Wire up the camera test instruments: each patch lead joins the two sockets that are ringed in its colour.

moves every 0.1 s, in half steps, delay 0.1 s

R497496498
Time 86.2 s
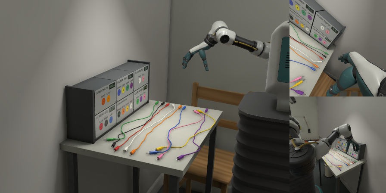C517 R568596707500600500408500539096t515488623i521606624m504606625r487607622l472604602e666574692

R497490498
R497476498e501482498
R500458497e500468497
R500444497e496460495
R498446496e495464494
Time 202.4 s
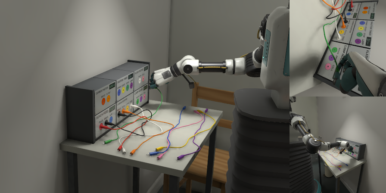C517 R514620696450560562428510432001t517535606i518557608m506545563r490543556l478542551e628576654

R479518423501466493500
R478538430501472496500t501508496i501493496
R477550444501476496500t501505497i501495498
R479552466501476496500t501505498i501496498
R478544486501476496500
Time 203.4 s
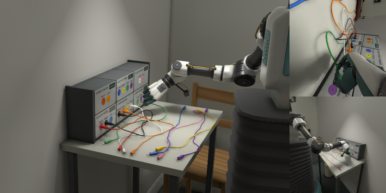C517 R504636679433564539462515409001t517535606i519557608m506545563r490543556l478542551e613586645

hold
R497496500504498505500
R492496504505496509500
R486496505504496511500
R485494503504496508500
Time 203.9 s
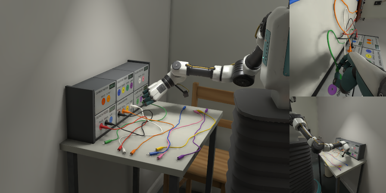C517 R503635680430560539463515409001t517535606i519557608m506545564r490543557l478542551e612586645

R488496503504498505500
R490496503
R492496501
R494496501
hold
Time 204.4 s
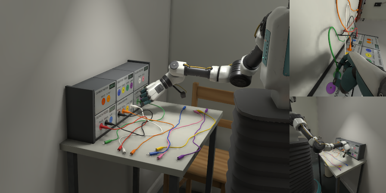C517 R500635681428558539463516408001t517535606i519557608m506545564r490543557l478542551e609587645

hold
hold
R500496497
R497496498t501507496i501495497
R494496498i501494497r500500499
R493496499m500500499
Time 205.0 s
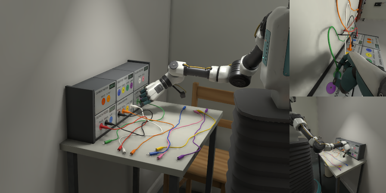C517 R500635681428558539463516408001t518535606i519557608m506545564r490543557l478542551e608587644

R492494501t501508496i501493497
R492494501t501509496i501492496
Rt501510495i501490495
Rt501512494i501489494
Rt501513493i502488493
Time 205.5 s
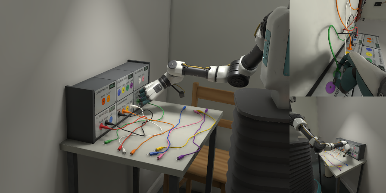C517 R499635681428558539463516408001t518535606i518557608m506545563r490543556l478542551e607587644

Rt501515491i503487492
Rt501511494i502490494
R498496499t500504498i500496498
R502496497t500499500i500501500
R506496495t500497500i500503500
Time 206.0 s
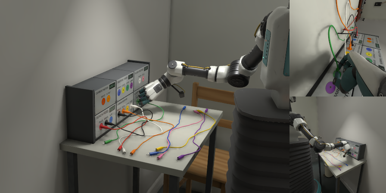C517 R499635681428558539463516408001t518535606i518557608m506545563r490543556l478542551e607587644

R512498491t500497500
R523500487
R532502482t500505500i500495500m500499512r500497510l501498509
R531500483t500505500i500495500
R520498488i501495500
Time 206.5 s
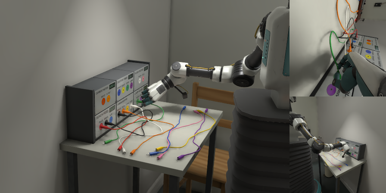C517 R504636679428558539463516408000t518535606i519556608m506543572r490540564l479539558e615587646

R508498493t500502500i501495500
Ri501495499
Rt500502500i501495499
R498496499t500503500i501495499
R497496500t499504500
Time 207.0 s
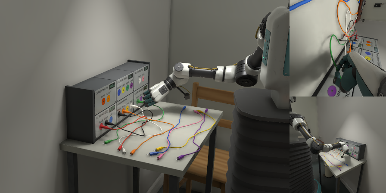C517 R505636678428558539463516408000t518537607i520552609m506544574r490540566l479539560e616586646

R494494501t500501499i500498499
R490494503t500506497i500494496m500500498r500500499l500500499
R485496503t501510494i501490493m500500497r500500497l500500497
R481496505t501513493i502488492m500500497
R479494507m500500497r500500497l501500497
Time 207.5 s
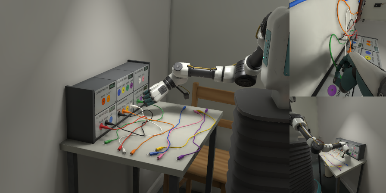C517 R504636679428558539463516408000t518538605i520551607m506544572r490540563l479540557e613587645

R479494507m500500497r500500497
R479494507m500500497r500500497l501500498
Rm500500497r500500497l500500498
R484492505m500500497l500500498
Rm500500497r500501497l500500498
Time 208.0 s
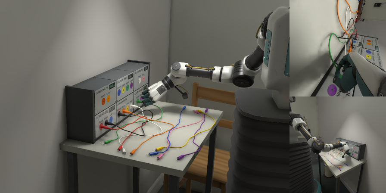C517 R503636679428558539463516408000t519538604i520551606m507544567r490540559l479540554e611587645

Rm500500497l500501498
Rm500500497
R488494503t500510496i501491495m500500499
R498494499t499504499i500499499m500499504r500500503l500500502
R502496497t499497501i498508501m500498508r499502505l501499506
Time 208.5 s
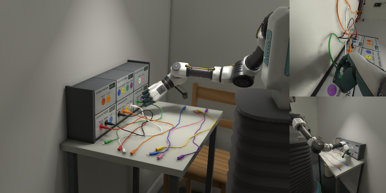C517 R503636679428558539463516408000t519538605i520551606m507544565r491541558l479541553e612587645

R505496496t499494502i498510501m500499508r500499507l500499504
R504492495t499493502i498510502m500501506r500499504
R504488495i499505501r500499503l500500502
R506478492500504500500t500499500i500501500r500500502
R509466492499508502500
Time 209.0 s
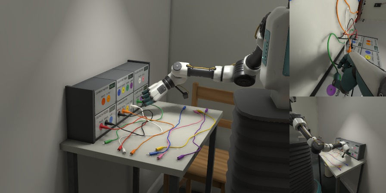C517 R503634679428558539462516409007t517531607i518562608m507544574r490540565l479540558e615586646

R518460493499516502500t500499500i500501500l500500501
R525462497498524503500t500499500
R534470501498532503500
R541480506499538504500
R544488512498540506500
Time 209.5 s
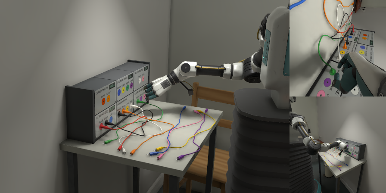C517 R511627680438557553443514419007t517531606i518563608m507544574r490540566l478539559e628583649

R546494513498540506500
R545498514498540506500
R546500516498542506500
R545502517498542506500
R545502517498542506500
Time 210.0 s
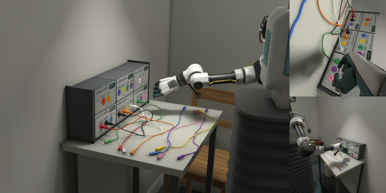C517 R523627685456556570418508443007t517531606i518563608m507544574r490540566l478539559e639584646

R545504517498540506500
R546504516498542506500
R545504517499542504500
R545506517499542504500
R545506517498540506500
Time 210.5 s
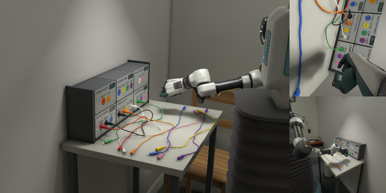C517 R535629690481556581403504474007t517531606i518563608m507544574r490540566l478539559e644585643

R543508516496540505500
R545510517496542505500
R543510516498542503500
R543512516499540504500
R542516515499540504500
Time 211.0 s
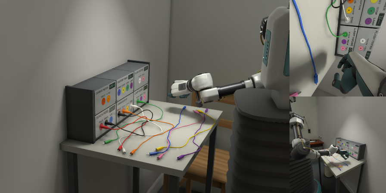C517 R548632694506558581400499509007t517531606i518563608m507544574r490540566l478539559e645588639

R539522515499538504500
R530526513498534503500
R519524508499526502500
R509520502499518502500
R503514500500512500500
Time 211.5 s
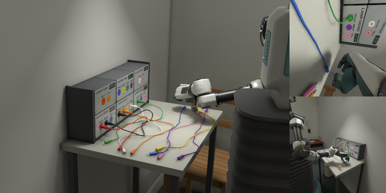C517 R555638697525560576406497534007t517531606i518563608m507544574r490540566l478539559e642594633

hold
hold
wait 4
R497498498
hold
hold
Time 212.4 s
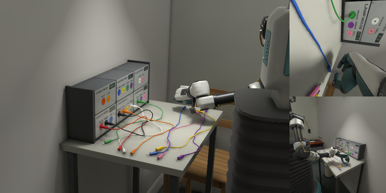C517 R555639697527560575407497536007t517531606i518563608m507544574r490540566l478539559e640596632

hold
R500504497
R500512497
R500520497
R498524499499502502500
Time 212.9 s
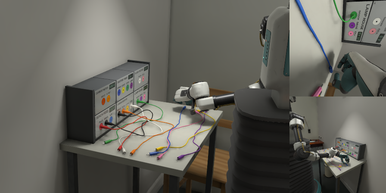C517 R555642697527560575407497536007t517531606i518563608m507544574r490540566l478539559e640597630

R498524499
R497520498
R500514497
R498508499
hold
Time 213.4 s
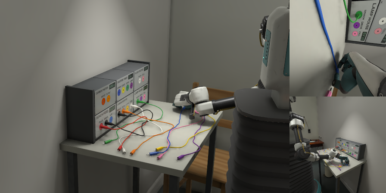C517 R555647697528560575407496537007t517531606i518563608m507544574r490540566l478539559e638599628

hold
hold
Rt501505500i500495500
hold
Ri501495500
Ri501495500
